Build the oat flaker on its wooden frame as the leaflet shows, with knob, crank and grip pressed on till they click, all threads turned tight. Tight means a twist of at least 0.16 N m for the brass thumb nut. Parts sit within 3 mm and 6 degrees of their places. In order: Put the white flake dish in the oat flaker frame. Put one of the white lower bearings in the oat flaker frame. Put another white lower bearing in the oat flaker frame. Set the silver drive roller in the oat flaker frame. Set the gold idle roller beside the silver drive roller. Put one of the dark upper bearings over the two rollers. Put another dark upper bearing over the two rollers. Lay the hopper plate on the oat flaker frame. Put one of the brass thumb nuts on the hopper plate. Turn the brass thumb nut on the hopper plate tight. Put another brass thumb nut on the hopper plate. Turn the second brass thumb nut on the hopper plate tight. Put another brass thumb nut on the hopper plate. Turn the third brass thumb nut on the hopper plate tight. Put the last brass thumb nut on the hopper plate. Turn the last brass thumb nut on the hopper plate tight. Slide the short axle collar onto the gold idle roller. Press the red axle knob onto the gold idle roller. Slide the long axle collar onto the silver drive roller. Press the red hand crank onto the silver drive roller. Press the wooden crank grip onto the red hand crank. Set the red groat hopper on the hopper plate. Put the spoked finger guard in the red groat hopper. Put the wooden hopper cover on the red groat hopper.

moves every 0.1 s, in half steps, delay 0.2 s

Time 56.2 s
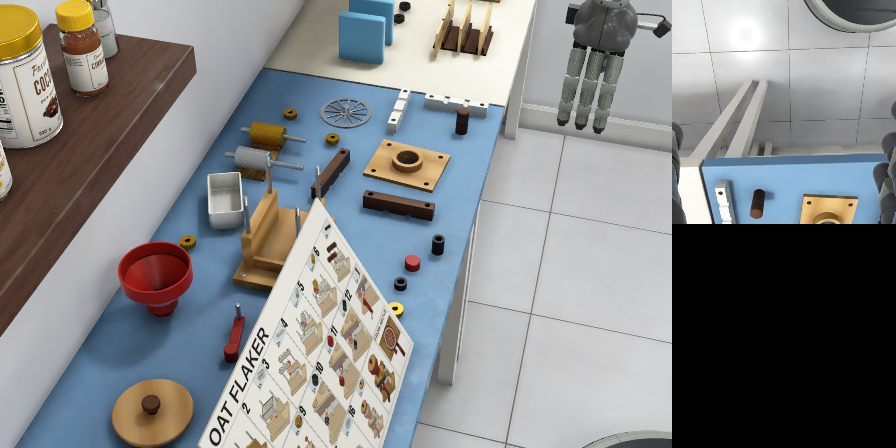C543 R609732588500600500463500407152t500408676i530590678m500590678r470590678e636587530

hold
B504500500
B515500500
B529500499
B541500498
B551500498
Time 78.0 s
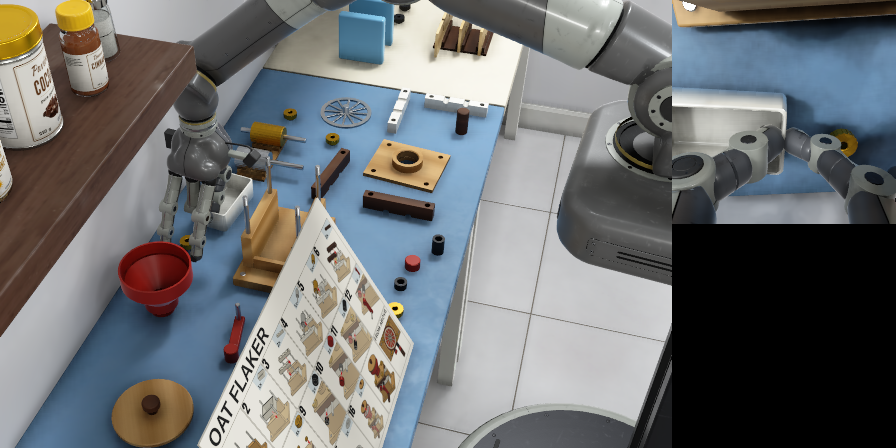C543 R442765549500600500461500408000t500488675i530600674m500508677r470598675e520638527

R504424502500516500500i500497501r500499500
R512410507501532497500i500497501
R527408516502548496500
R542410525505560497500r500498500
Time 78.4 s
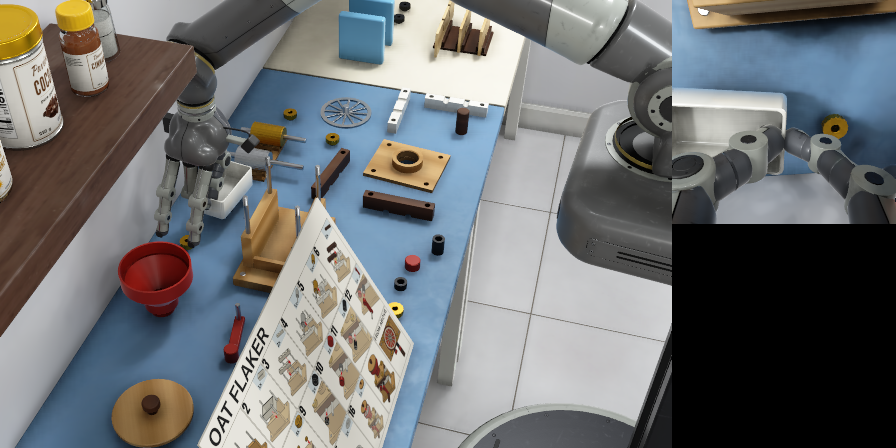C543 R443753549499600500453500412000t500488675i530597675m500508677r470596676e523628525

R554416532507566496500
R558422532505568497500
R554434525505572497500
R546444516504574500500
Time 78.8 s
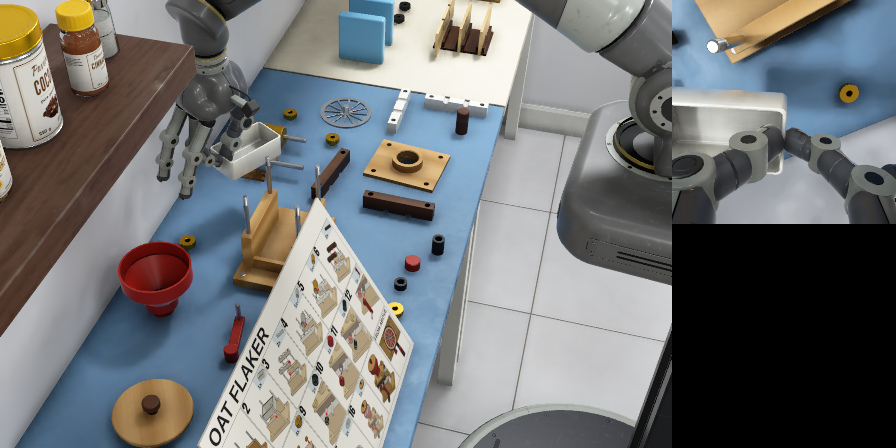C543 R452734555501600503419503441000t500488675i530595676m500508677r470594676e531612521

R537456505503574501500e518466465
R531466499501574502500
R525478491501574502500
R524484485499574503500
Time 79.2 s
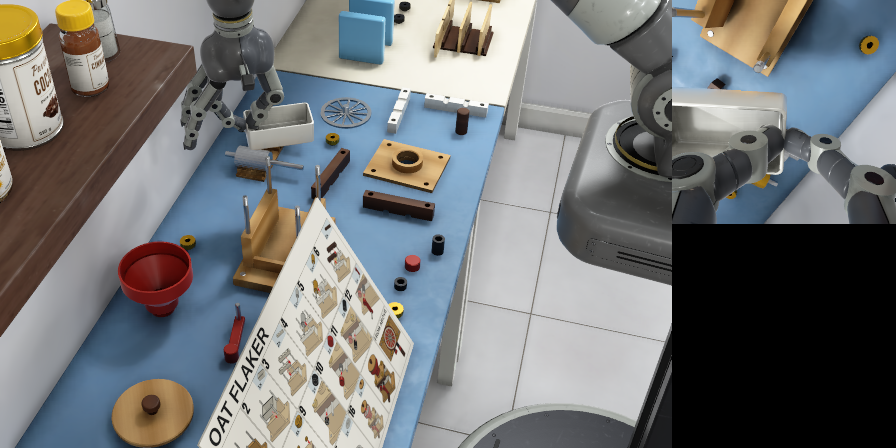C543 R462722558502600504400502494000t500488675i530595676m500508677r470594676e536604514

R524490482498572501500
R523492483498572501500
R521496482498574501500
R523498480498574501500
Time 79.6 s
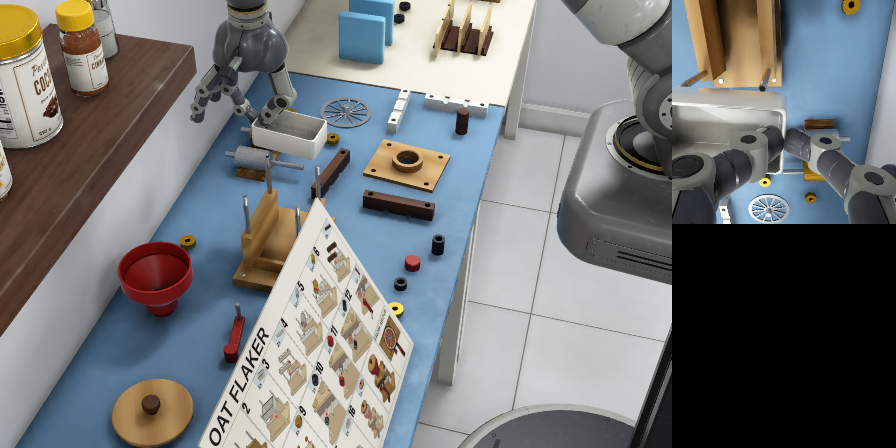C543 R467719555502600503413500549000t500488675i530595676m500508677r470594676e539600508

R525500479500572500500
R524500482500572500500
R524500482498574501500
R524500482498574501500e506496461
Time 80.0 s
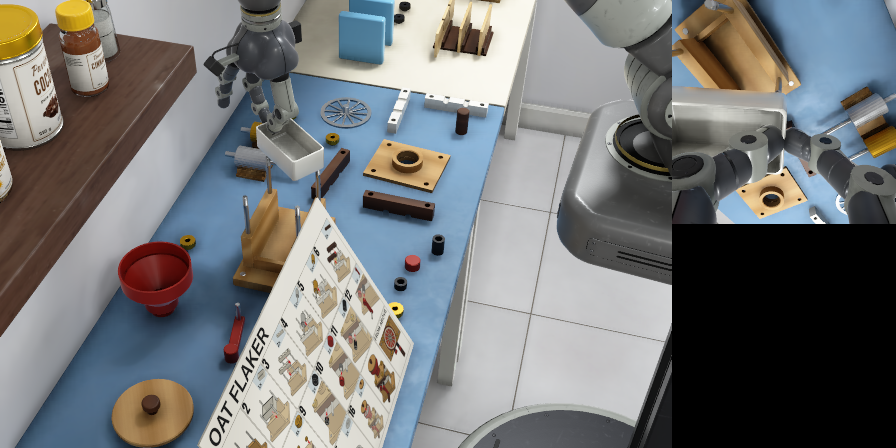C543 R472719550501600501453500588000t500488675i530595676m500508677r470594676e540598501

R524500482500570500500
R521500482500566500500
R516500488498552501500
R512500492498534501500
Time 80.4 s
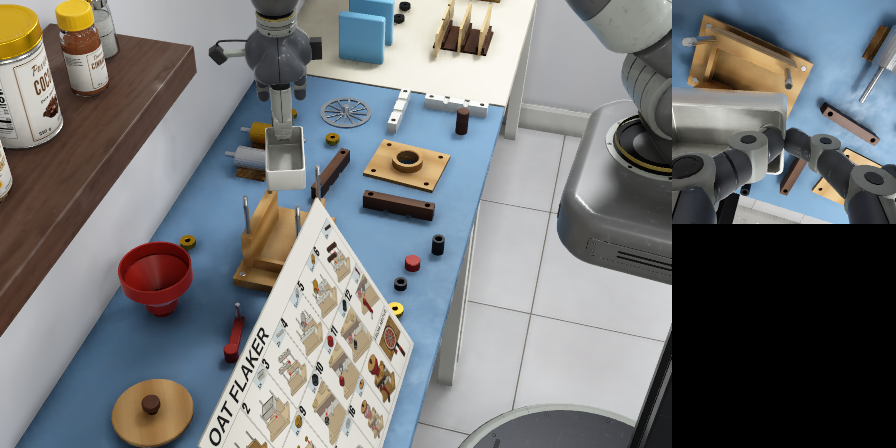C543 R477719546501600500506500600000t500488675i530595676m500508677r470594676e542597493

R508500497500518500500
hold
hold
hold
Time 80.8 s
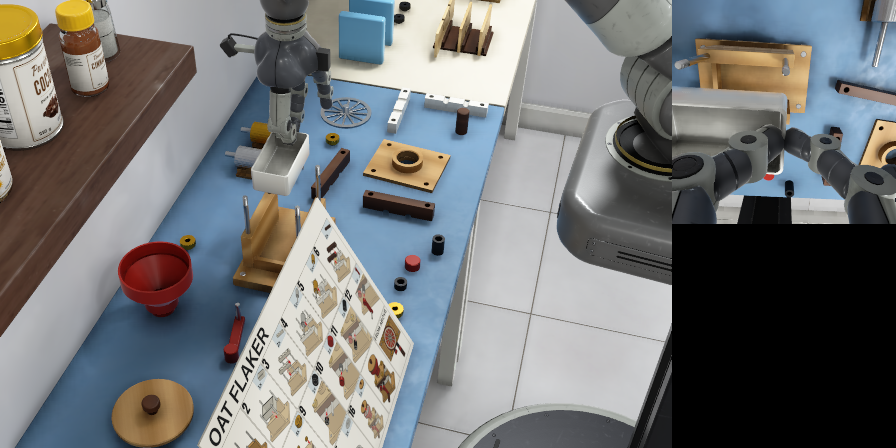C543 R479720545500600500529500596000t500488675i530595676m500508677r470594676e542597491

R503520508496498500500
R504542514
R501560513496500500500
R500568504
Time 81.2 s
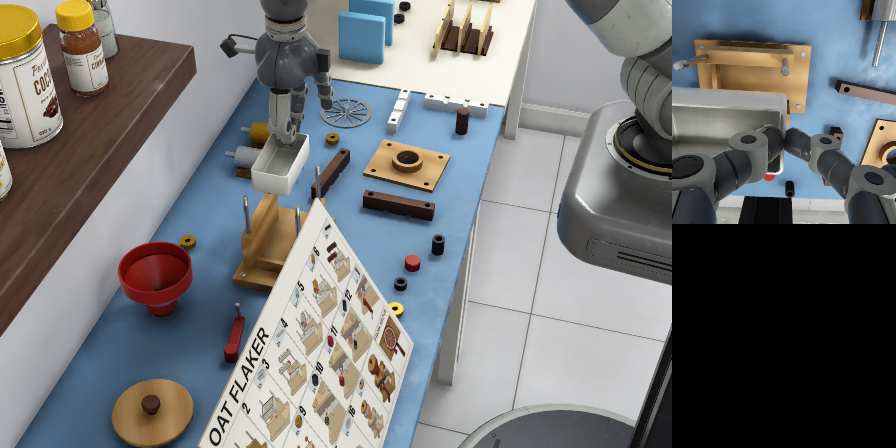C543 R480723546500600499529501596000t500488675i530595676m500508677r470594676e540599493

R502574499
R502574499
R501574502
R500572500
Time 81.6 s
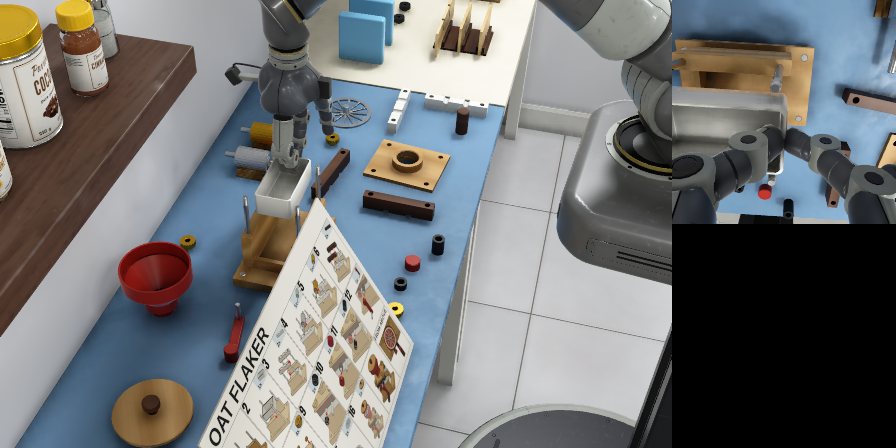C543 R480738547501600497528503596000t500488675i530595676m500508677r470594676e532607496

R499564498
R500554500
R502540499
R503528501
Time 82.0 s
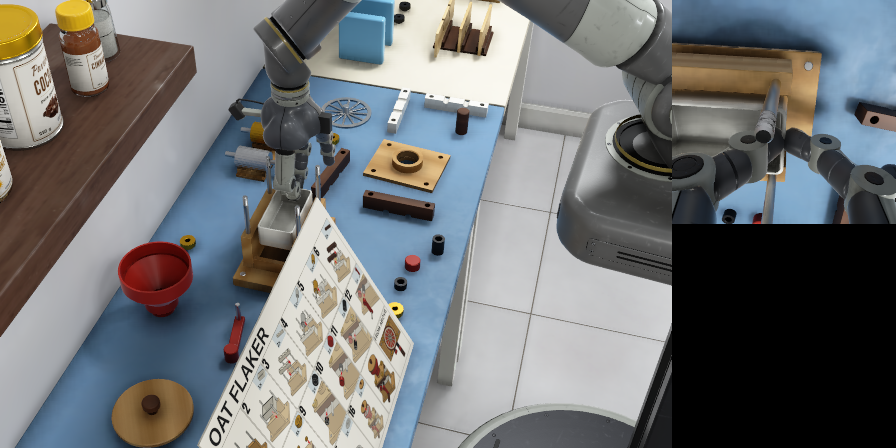C543 R480755547501600497529503596000t500488675i530595676m500508677r470594676e526615499

R500522500
R500520500
hold
hold
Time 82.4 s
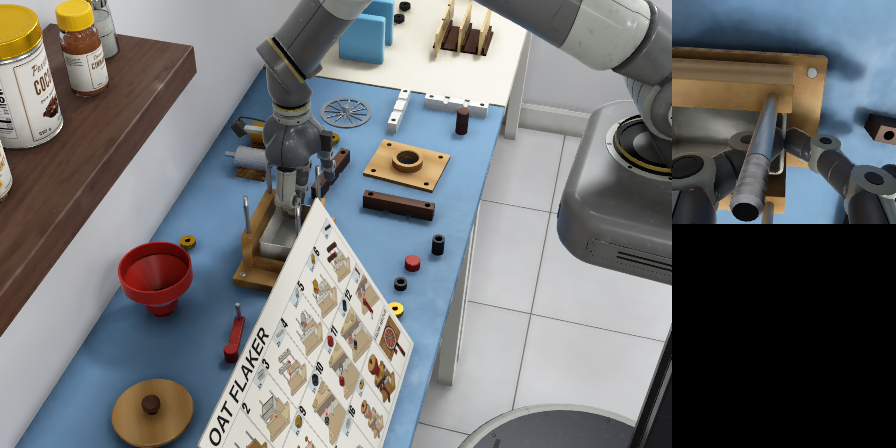C543 R480760547500600497529503596000t500488675i530595676m500508677r470594676e524618500

R498502494
R496502490500498500500
hold
hold
